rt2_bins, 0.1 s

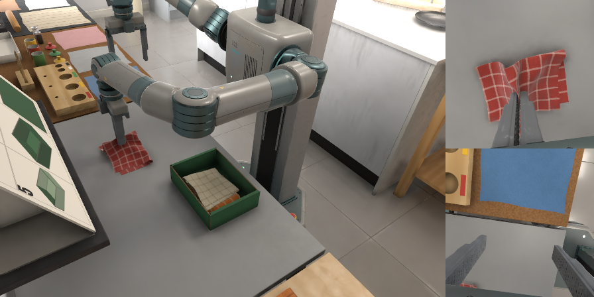R 424 -323 963, -1 0 -100, -100 0 1, 110. L 591 -32 841, 0 0 -100, 2 100 0, 4. Base. Camera 826 875 1549, -45 -63 -64, -83 55 4

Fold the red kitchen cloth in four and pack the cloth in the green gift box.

0 128 128 128 128 128 128 35 128 128 133 128 128 128 243 128 128 128
